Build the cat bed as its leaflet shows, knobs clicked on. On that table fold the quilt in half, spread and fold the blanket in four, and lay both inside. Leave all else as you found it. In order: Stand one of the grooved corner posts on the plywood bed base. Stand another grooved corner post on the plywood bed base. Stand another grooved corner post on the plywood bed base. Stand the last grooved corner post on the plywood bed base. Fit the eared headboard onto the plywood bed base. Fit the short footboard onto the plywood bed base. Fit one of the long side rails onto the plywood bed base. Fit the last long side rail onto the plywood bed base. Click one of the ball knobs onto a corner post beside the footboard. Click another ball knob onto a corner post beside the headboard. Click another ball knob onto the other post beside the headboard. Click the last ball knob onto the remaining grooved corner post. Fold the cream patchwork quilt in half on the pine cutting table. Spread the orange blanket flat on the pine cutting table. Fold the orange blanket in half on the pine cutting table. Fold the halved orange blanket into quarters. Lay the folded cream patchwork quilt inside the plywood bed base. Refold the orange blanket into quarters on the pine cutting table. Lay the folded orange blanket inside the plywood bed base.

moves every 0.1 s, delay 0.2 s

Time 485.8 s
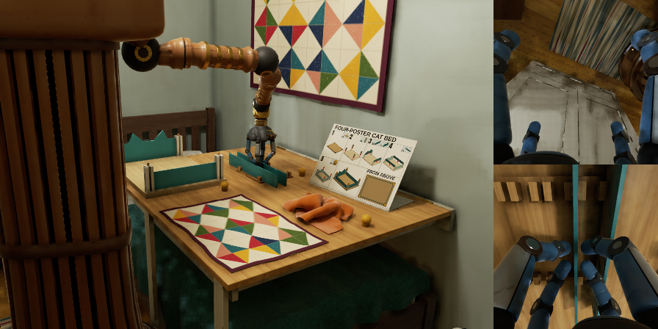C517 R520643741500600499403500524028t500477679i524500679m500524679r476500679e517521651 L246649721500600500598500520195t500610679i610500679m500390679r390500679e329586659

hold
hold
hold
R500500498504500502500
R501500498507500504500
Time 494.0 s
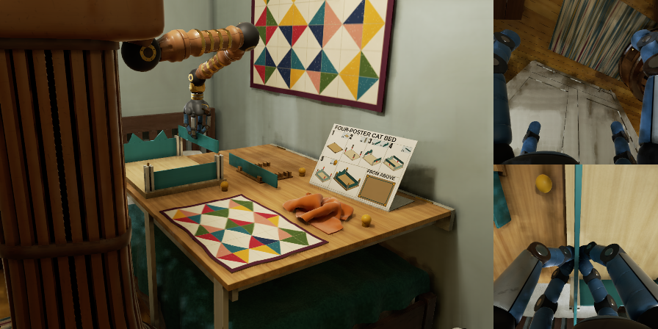C517 R442614756497600504402496520005t500488678i513501678m502513678r489499677e500498678 L246649721500600500598500520195t500610679i610500679m500390679r390500679e330586659

R499504498t503523484
R499503499t503523484
R500504499t503523484e496499504
R500503499t503523484e496498504
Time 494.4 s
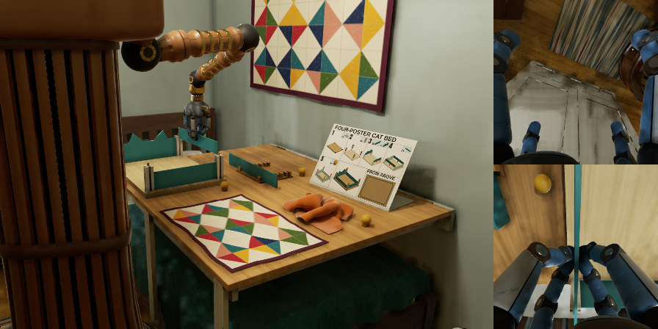C517 R442616756497600505402496521005t500488678i513501678m502513678r489499677e500499678 L246649721500600500598500520195t500610679i610500679m500390679r390500679e330586659

R499502499t503523484r528515479e498503503
R499501498t503523484m490468476
Rt504523484
Rt504523484
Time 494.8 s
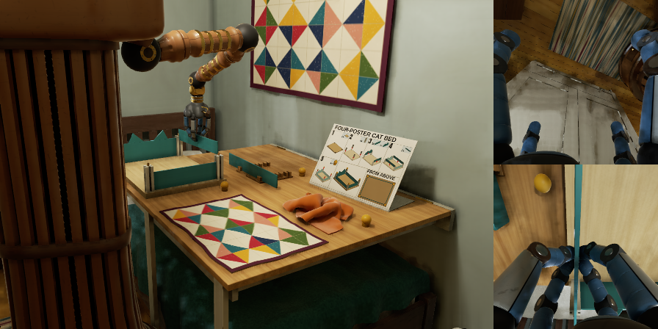C517 R442617756497600504402496521005t500488678i513501678m502513678r489499677e499499678 L246649721500600500598500520195t500610679i610500679m500390679r390500679e330586659

Rt504523484
Rt504523484
Rt504523484
Rt504523484
R499499500t504523484r527516479
Rt504523484
R498500500t504523484
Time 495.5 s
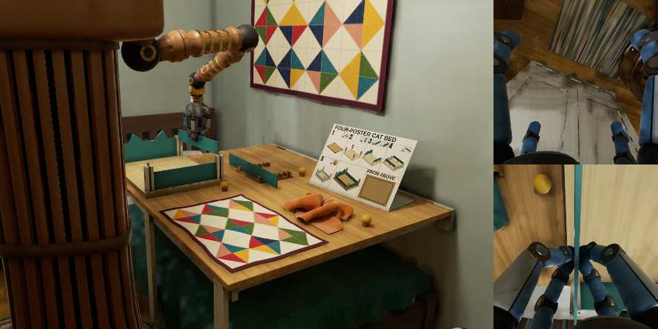C517 R442617757497600504402496521005t500488678i513501678m501513678r489499677e499499678 L246649721500600500598500520195t500610679i610500679m500390679r390500679e330586659

R498500499502500501500t504523484
R499500499t504523484
R500500499502500501500t504523484m489468476
R500501499502500501500t504523484
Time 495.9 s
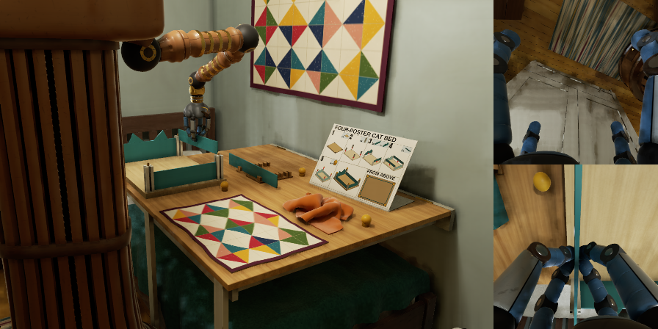C517 R442617757497600505402495521005t500488677i513502678m501513678r489499677e500499678 L246649721500600500598500520195t500610679i610500679m500390679r390500679e330586659

R499501498503500502500t504523484
Rt504523484
R500500499502500501500t504523484
R500500499502500501500t504523484r527517479
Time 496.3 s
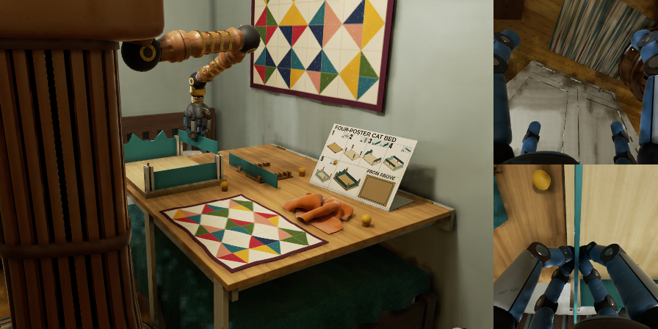C517 R442617757495600508402493521005t500488677i512502678m501513678r489499677e501500677 L246649721500600500598500520195t500610679i610500679m500390679r390500679e329586659

Rt504523484
Rt504523484
Rt504523484
Rt504523484
Rt504523484
Rt504523484
Rt504523484
R499500499t504523484m488467475
R498499499t504523484
R498499499501500500500t505523484
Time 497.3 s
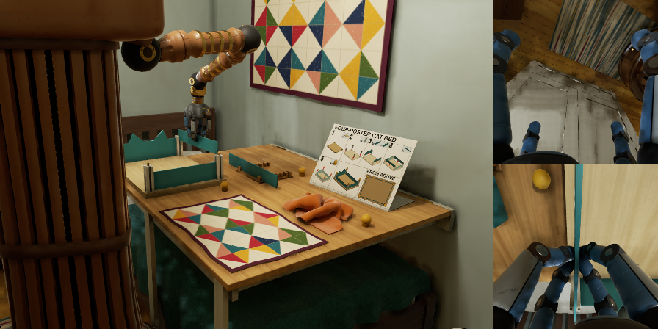C517 R442617757495600508402493521005t500488677i512502678m501513678r489499677e501500676 L246649721500600500598500520195t500610679i610500679m500390679r390500679e330586659

R498500500t505523484
Rt505523484
R499500500t505523484
R499500500t505523484
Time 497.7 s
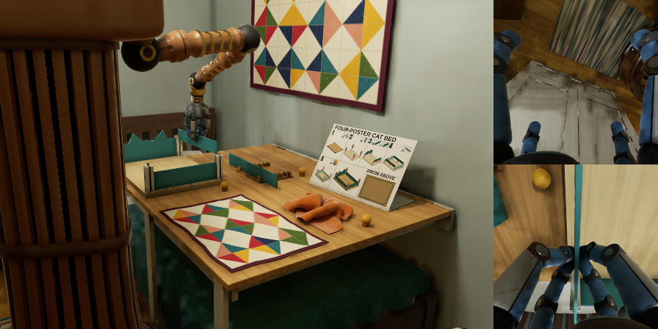C517 R442617757495600508402494521005t500488677i512502678m501513678r489499677e501500677 L246649721500600500598500520195t500610679i610500679m500390679r390500679e330586659

Rt505523484
Rt505523484
R499500499t505523484
Rt505523484
Rt505523484
R499500499501500501500t505523484
Rt505523484
R499501499502500501500t505523484
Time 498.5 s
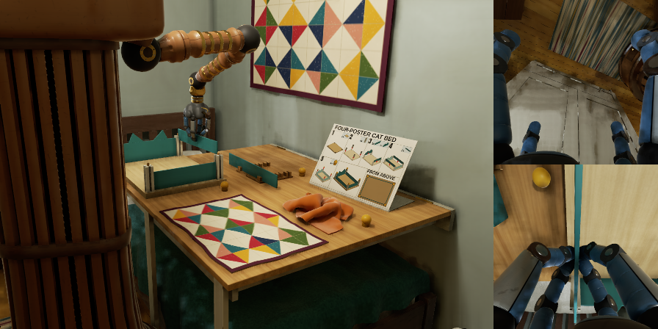C517 R442617757495600508402493521005t500488677i512502678m501513678r489499677e501500677 L246649721500600500598500520195t500610679i610500679m500390679r390500679e329586659

Rt505523484m487467475
R500501498502500501500t505523484r528517479
R500502498502500502500t505523484
Rt505523484
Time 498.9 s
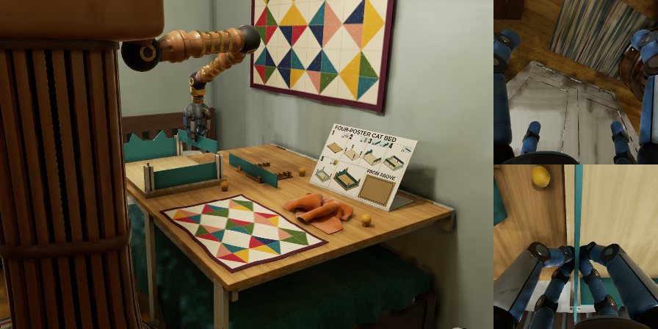C517 R442617758495599509402493521005t500488677i512502678m501513678r489499677e501500676 L246649721500600500598500520195t500610679i610500679m500390679r390500679e330586659

R499501499502500501500t505523484
Rt505523484r528517478
Rt505523484
Rt505523484
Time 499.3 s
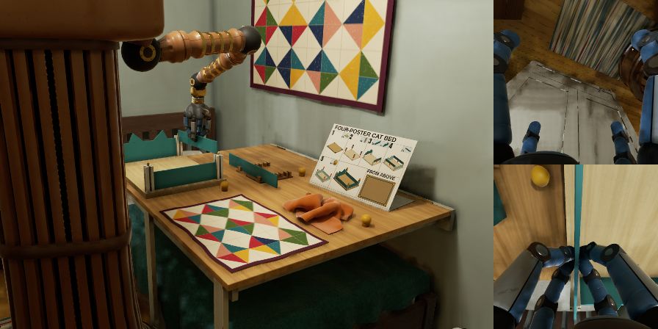C517 R442618757494599510402492520005t500488677i512502678m501513678r488499677e502501676 L246649721500600500598500520195t500610679i610500679m500390679r390500679e329586659

Rt505523484
Rt505523484
R499498499t505523484
R499497499t505523484
R499496499t505523484
R499496499t505523484
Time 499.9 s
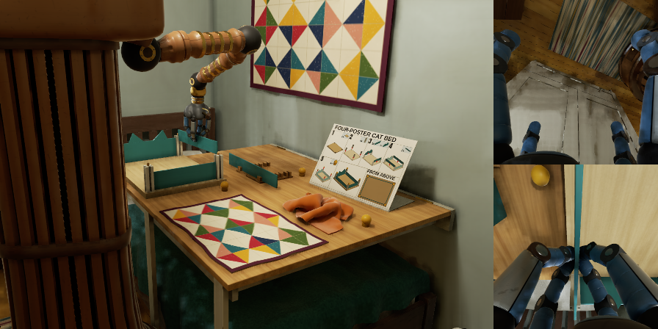C517 R442617757494599510402492520005t500488677i512502678m501513678r488499677e502501675 L246649721500600500598500520195t500610679i610500679m500390679r390500679e330586659

Rt505523484
Rt505523484
Rt505523484m486467474
Rt505523484
Rt505523484
Rt506523484
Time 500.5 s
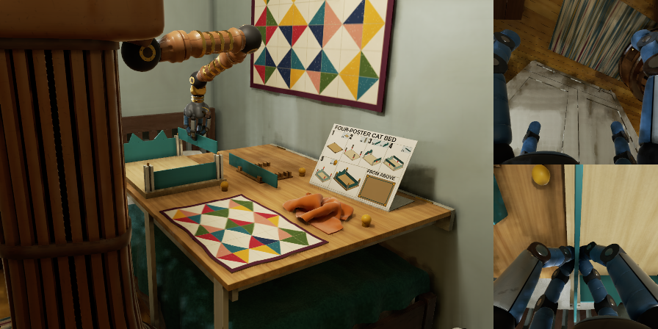C517 R442616758493599510402491520005t500488677i512502678m501513678r488499677e502500675 L246649721500600500598500520195t500610679i610500679m500390679r390500679e329586659

Rt506523484
R499499499500500500500t506523484
R499499499499500499500t506523484
Rt506523484
R500499498500500500500t506523484
R500499498500500500500t506523484e495496505
R500499499500500499500t506523484e494495506
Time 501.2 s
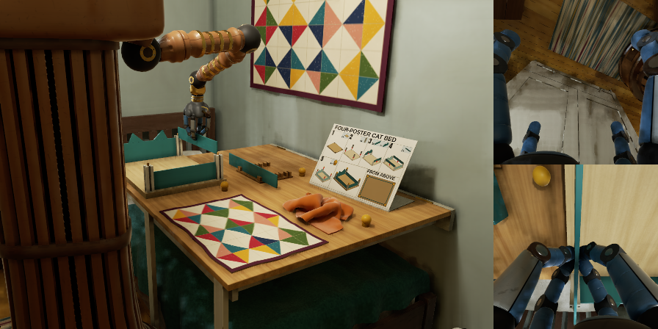C517 R442616758495599509402493520005t500488677i512502678m501513678r488499677e501500676 L246649721500600500598500520195t500610679i610500679m500390679r390500679e329586659

R499500499t506523484e496501505
R499500499500500500500t506523484
Rt506523484
Rt506523484
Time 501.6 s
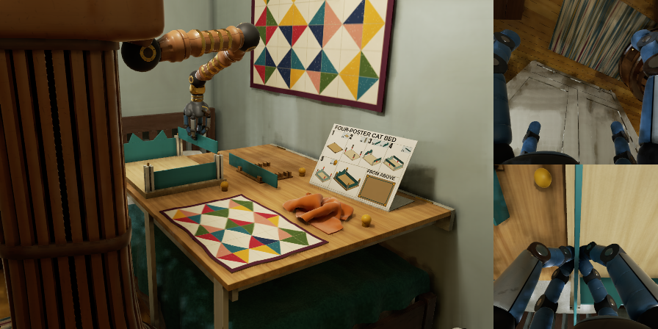C517 R442616757496600508402494520005t500488677i512502678m501513678r489499677e500498677 L246649721500600500598500520195t500610679i610500679m500390679r390500679e329586659

Rt506523484
R499500499500500500500t506523484
Rt506523484
R498499499499500499500t506523484
Rt506523484m485467474
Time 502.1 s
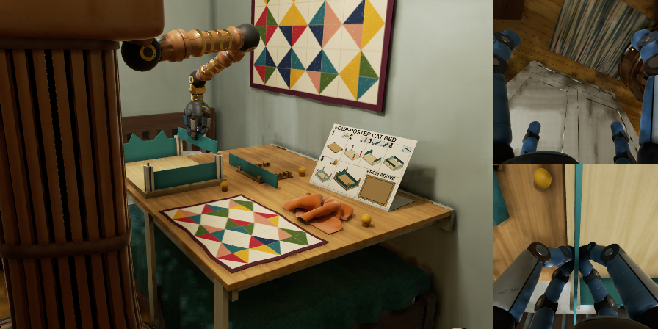C517 R442616757495600507402494520005t500488677i512502678m501513678r489499677e500499677 L246649721500600500598500520195t500610679i610500679m500390679r390500679e329586659

R499499499499500499500t506523484
R500499498498500499500t506523484
R499499498498500499500t506523484
R498500499499501499500t506523484
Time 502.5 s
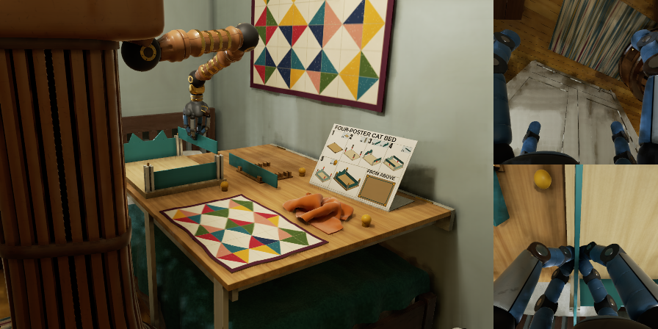C517 R442615758497600505402496520005t500488678i512502678m501513678r489499677e499498678 L246649721500600500598500520195t500610679i610500679m500390679r390500679e329586659

R499500499499501499500t506523484
R499499499499500499500t506523484
Rt506523484
Rt506523484
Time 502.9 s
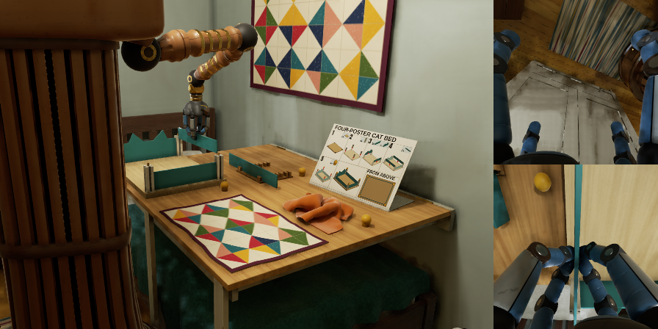C517 R442615757498600503402497521005t500488678i512502678m501513678r489499677e498498680 L246649721500600500598500520195t500610679i610500679m500390679r390500679e329586659

Rt506523484
Rt506523484
Rt506523484
R500501498t506523484
R500501498501500500500t506523484
R500501498t506523484
R500500498501500501500t506523484
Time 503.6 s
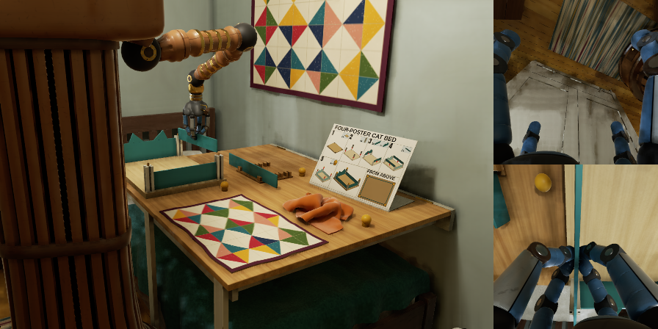C517 R442616757498600503402498521005t500488678i512502678m501513678r489499677e498498680 L246649721500600500598500520195t500610679i610500679m500390679r390500679e329586659

Rt506523484
Rt507523484
R499500499t507523484
Rt507523484
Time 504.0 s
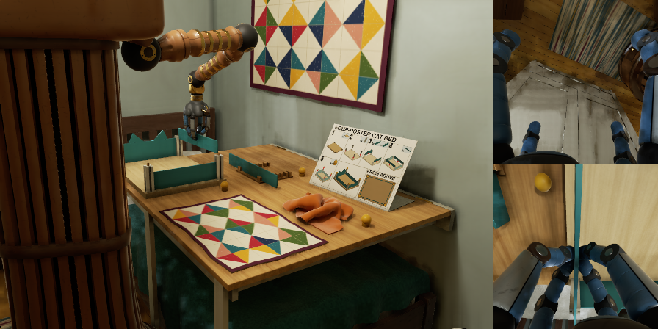C517 R442616757497600504402497521005t500488678i512502678m501513678r489499677e499499679 L246649721500600500598500520195t500610679i610500679m500390679r390500679e329586659

Rt507523484
R499500498t507523484m484467474
R499501498t507523484
R500502499501500500500t507523484
R500503499t507523484
R499503498501500501500t507523484
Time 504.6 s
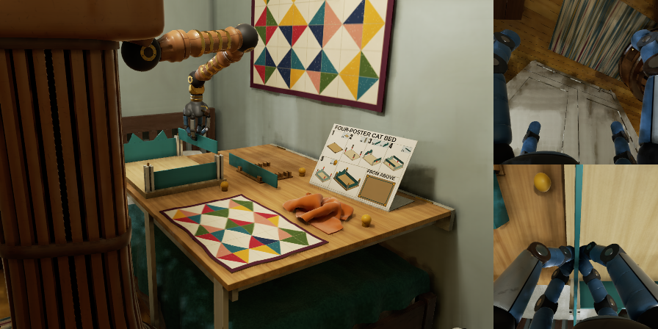C517 R442616757497600504402496521005t500488678i512502678m501513678r489499677e499499679 L246649721500600500598500520195t500610679i610500679m500390679r390500679e329586659

R499502498t507523484
R500501499501500500500t507523484
R500501499t507523484
Rt507523484
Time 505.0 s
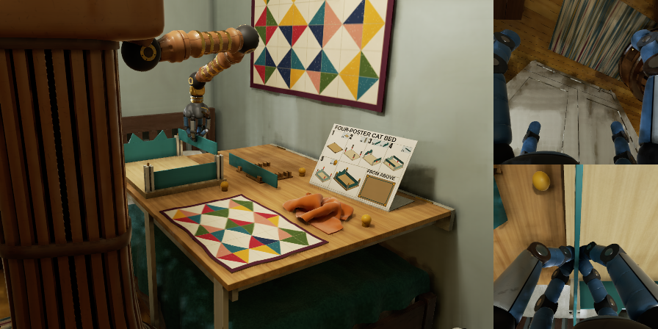C517 R442618757496600505402495521005t500488678i512502678m501513678r489499677e500500678 L246649721500600500598500520195t500610679i610500679m500390679r390500679e329586659

Rt507523484
Rt507523484
Rt507523484
Rt507523484
R499502498501500500500t507523484
R499504498t507523484
R500506497501500501500t507523484
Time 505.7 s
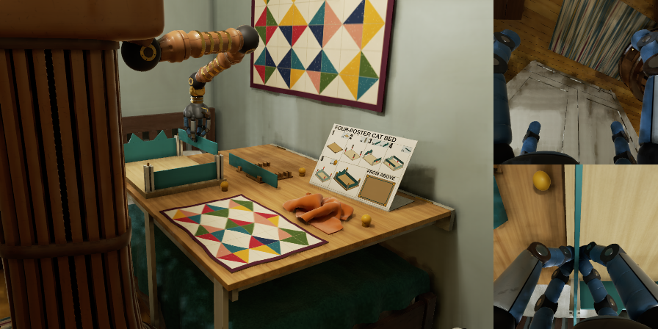C517 R442618757496600506402495521005t500488678i512502678m501513678r489499677e500501678 L246649721500600500598500520195t500610679i610500679m500390679r390500679e329586659

R500508497t507523484
R500510497501500500500t507523484e498505503
R499511498t507523484e496504505
R499512499t507523484e497507504
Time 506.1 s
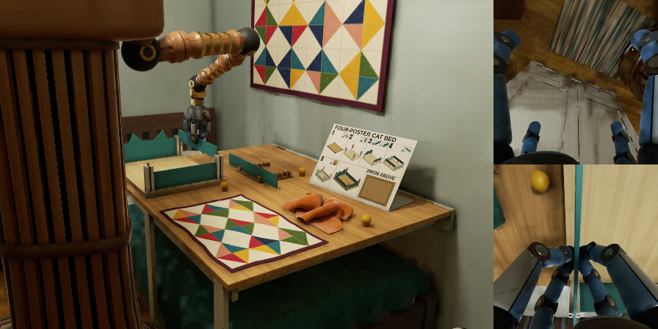C517 R442622756495600507402494520005t500488678i512502678m501513678r489499677e501503678 L246649721500600500598500520195t500610679i610500679m500390679r390500679e329586659

R499512499t507523484e498509503
R500511498t507523484e498508503
R500511498t507523484e497508504
R499512499t507523484e497509504
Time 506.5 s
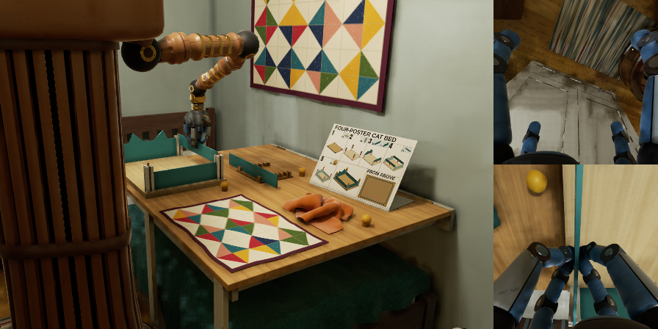C517 R442627756495600507402494520005t500488678i512502678m501513678r489499677e500506678 L246649721500600500598500520195t500610679i610500679m500390679r390500679e330586659

R499512499t507523484e496508505
R500512499t507523484e496507505
R499512498t507523484
R499512498t507523484m483466473
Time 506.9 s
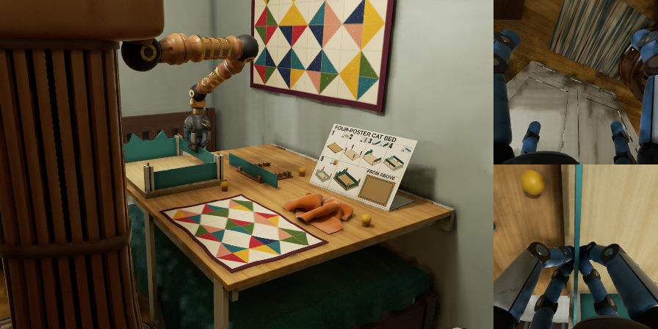C517 R442632757496600507402494520005t500488678i512502678m501513678r489499677e500509679 L246649721500600500598500520195t500610679i610500679m500390679r390500679e329586659

R500512499t507523484
R499511499t507523484
R499511499t507523484
R499510499t507523484
